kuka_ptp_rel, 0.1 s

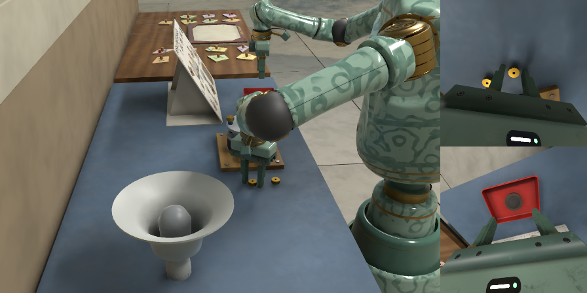R joints 57 41 -37 86 108 -136 56, 536 -340 125, 0 0 -100, -35 94 0, 75. L joints 79 48 -103 115 90 -84 -2, 392 205 15, 0 0 -100, 99 -16 0, 34. Torso joints 311. Base. Camera 86 1215 688, 32 -82 -47, -93 -36 -1

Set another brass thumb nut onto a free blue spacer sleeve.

L: PTP_REL {A1 0.05, A2 -0.08, A3 0.01, A4 -0.11, A5 0.20, A6 -0.05, A7 -0.11}
L: GRIP(0.4)
